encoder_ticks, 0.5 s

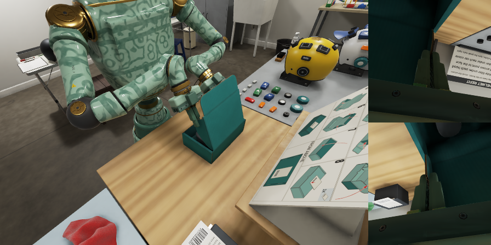R joints 60 28 -72 116 71 -120 121, 480 -93 169, 51 -2 -86, 9 100 3, 2. L joints 43 34 -76 123 20 -104 113, 474 115 146, 84 1 -54, -3 100 -2, 2. Torso joints 343. Base. Camera 769 -422 591, -53 49 -69, 72 69 -7
2732,2368,1232,3373,2855,688,3422,2,2535,2437,1187,3447,2273,865,3337,2,343,0,0,2048

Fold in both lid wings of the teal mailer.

2629,2406,1057,3450,2384,765,3469,0,2488,2458,1000,3308,1795,976,3526,0,343,0,0,2048
